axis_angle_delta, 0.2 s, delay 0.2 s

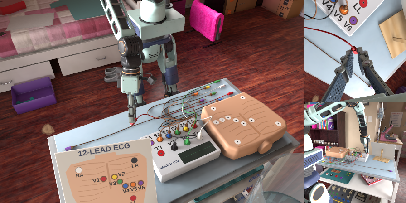R 543 -337 163, 26 -14 -96, 84 -46 29, 13. Base. Camera 1157 -542 860, -65 31 -69, 43 90 0

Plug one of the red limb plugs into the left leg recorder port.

position: 3.6 2.1 0.9; rotation: 0.86 -0.37 -0.34 18.0; gripper: 0.0
base: 0.0 0.0 0.0
